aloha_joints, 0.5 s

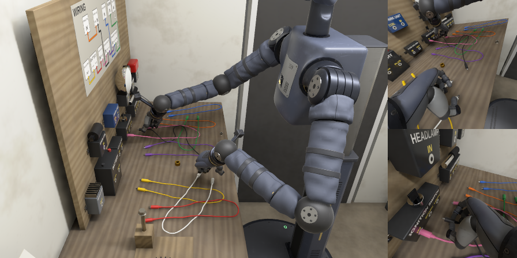R joints 43 22 -51 72 7 -90 138, 655 -255 41, 46 10 -88, -4 -99 -14, 1, tips 18 35 106, 19 56 108, 7 45 62, -10 43 56, -22 42 51. L joints 11 37 -43 121 46 -60 14, 359 51 48, -23 -25 -94, -74 67 1, 15, tips 17 -25 107, 17 -68 108, 6 -43 74, -10 -40 66, -21 -39 59. Torso joints 753. Base. Camera 466 983 781, -3 -86 -51, -100 3 1
[0.191, 0.651, -0.745, 2.105, 0.808, -1.051, 0.248, 0.16, 0.017, -0.025, 0.107, 0.017, -0.068, 0.108, 0.006, -0.043, 0.074, -0.010, -0.040, 0.066, -0.021, -0.039, 0.059, 0.758, 0.389, -0.895, 1.256, 0.124, -1.578, 2.406, 0.01, 0.018, 0.035, 0.106, 0.019, 0.056, 0.108, 0.007, 0.045, 0.062, -0.010, 0.043, 0.056, -0.022, 0.042, 0.051, 0.753, 0.000, 0.000, 0.000]

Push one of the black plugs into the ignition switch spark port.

[0.190, 0.651, -0.745, 2.105, 0.809, -1.050, 0.248, 0.16, 0.018, -0.025, 0.107, 0.017, -0.069, 0.108, 0.006, -0.044, 0.073, -0.010, -0.040, 0.066, -0.021, -0.039, 0.060, 0.767, 0.377, -0.896, 1.220, 0.120, -1.555, 2.400, 0.00, 0.018, 0.040, 0.103, 0.020, 0.050, 0.105, 0.007, 0.044, 0.063, -0.010, 0.042, 0.056, -0.021, 0.041, 0.051, 0.753, 0.000, 0.000, 0.000]
